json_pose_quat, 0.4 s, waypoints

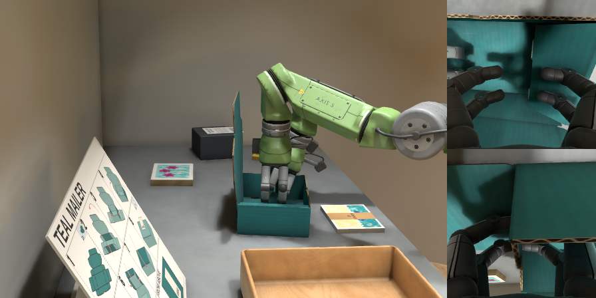R 542 -139 4, 35 5 -94, -14 99 0, 0, tips 19 -9 127, 18 7 126, -18 6 130, -18 -8 132. L 518 13 61, 1 -10 -99, -14 99 -10, 46, tips 18 31 130, 18 -31 131, -18 -31 131, -18 30 131. Base. Camera 353 1311 517, 20 -94 -26, -98 -21 2
{"right": {"position": [0.542, -0.139, 0.004], "rotation": [0.177, -0.069, 0.982, 0.013], "gripper": 0.000, "thumb": [0.019, -0.009, 0.127], "index": [0.018, 0.007, 0.126], "middle": [-0.018, 0.006, 0.130], "ring": [-0.018, -0.008, 0.132]}, "left": {"position": [0.518, 0.013, 0.061], "rotation": [0.002, -0.068, 0.996, -0.051], "gripper": 0.046, "thumb": [0.018, 0.031, 0.130], "index": [0.018, -0.031, 0.131], "middle": [-0.018, -0.031, 0.131], "ring": [-0.018, 0.030, 0.131]}, "base": [0.000, 0.000, 0.000]}

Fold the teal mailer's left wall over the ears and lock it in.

{"right": {"position": [0.540, -0.138, -0.011], "rotation": [0.179, -0.068, 0.981, 0.012], "thumb": [0.019, 0.005, 0.120], "index": [0.018, -0.015, 0.114], "middle": [-0.018, -0.015, 0.113], "ring": [-0.018, 0.015, 0.113]}, "left": {"position": [0.513, 0.060, 0.117], "rotation": [0.015, -0.068, 0.970, -0.232], "gripper": 0.022, "thumb": [0.018, 0.018, 0.131], "index": [0.018, -0.017, 0.131], "middle": [-0.018, -0.017, 0.131], "ring": [-0.018, 0.017, 0.131]}, "base": [0.000, 0.000, 0.001]}
